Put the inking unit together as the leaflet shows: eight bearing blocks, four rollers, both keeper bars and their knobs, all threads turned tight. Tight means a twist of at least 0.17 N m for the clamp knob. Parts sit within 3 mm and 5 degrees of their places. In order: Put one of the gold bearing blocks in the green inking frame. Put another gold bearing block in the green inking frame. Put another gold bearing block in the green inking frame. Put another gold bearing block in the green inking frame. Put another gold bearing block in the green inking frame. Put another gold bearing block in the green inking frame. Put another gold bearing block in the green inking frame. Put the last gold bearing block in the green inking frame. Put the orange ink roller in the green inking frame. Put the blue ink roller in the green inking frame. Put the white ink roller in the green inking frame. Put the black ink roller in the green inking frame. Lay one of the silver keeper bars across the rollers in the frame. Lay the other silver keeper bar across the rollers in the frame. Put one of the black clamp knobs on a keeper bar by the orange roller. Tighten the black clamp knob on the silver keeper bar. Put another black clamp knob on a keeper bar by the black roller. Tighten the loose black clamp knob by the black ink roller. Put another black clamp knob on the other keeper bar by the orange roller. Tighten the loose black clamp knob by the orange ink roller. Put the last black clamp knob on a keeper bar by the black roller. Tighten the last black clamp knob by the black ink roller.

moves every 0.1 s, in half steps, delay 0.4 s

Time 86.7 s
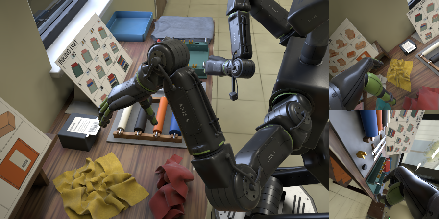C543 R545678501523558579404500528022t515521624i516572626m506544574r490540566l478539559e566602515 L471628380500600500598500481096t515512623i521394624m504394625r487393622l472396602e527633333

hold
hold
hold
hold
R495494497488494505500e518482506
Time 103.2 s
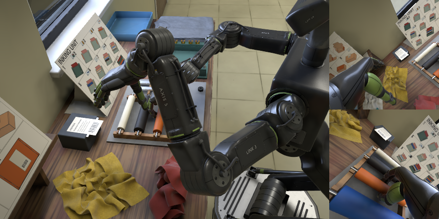C543 R486699457501600500401500514030t515525624i524570625m506570625r490540566l478539559e558646515 L467628393500600500596500471096t515512623i521394624m504394625r487393622l472396602e517633341

R504486500m500491497r500500497
R503470502r500500497l500500498
R502438504501500503500r500500497l500500498
R504418514
R509430549501500503500r500501498l500501498
R513456589501500505500
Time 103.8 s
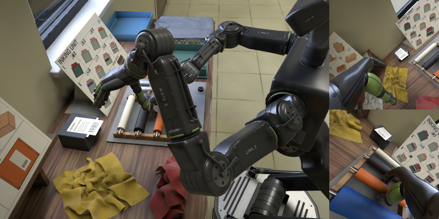C543 R486698457501600500401501514028t515525624i524568625m506569625r490540561l479539555e558646515 L467628393500600500596500471096t515512623i521394624m504394625r487393622l472396602e517633341

R516480608501500505500e545490582
R516490611501500505500r499501499l500501499
R517494609
R519498608501500503500
R517496609502500504500r500501499l500501499
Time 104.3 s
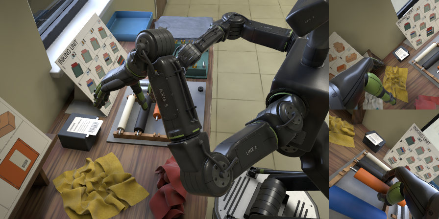C543 R488683470497600501401497514028t515525624i524568625m506568625r491540558l479540552e564639528 L467628393500600500596500471096t515512623i521394624m504394625r487393622l472396602e517633341

R517496609502500504500e559506557
R517496609502500504500e559500550
R517496609502500504500e559506546
R517496609501500505500r500501499e561508542
R517496609501500505500
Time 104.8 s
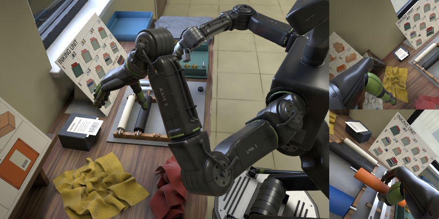C543 R491683497494600503401494514028t515525624i524568625m506568625r490541557l478541551e576641544 L467628393500600500596500471096t515512623i521394624m504394625r487393622l472396602e517633340

R517496609502500504500
R516496608502500504500
R517498609501500505500
R519498608501500505500e545508519
R517504602501500505500e536504514
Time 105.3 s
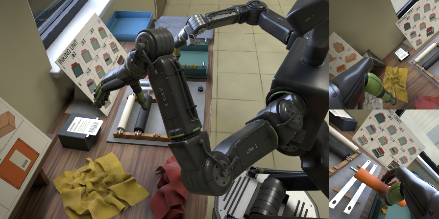C543 R496683530490599505402489514028t515525624i524568625m506568625r490543556l478542551e596644557 L467628393500600500596500471096t515512623i521394624m504394625r487393622l472396602e517633340

R513514589502500504500
R512520560502500504500
R507520532501500505500
R503512511
hold
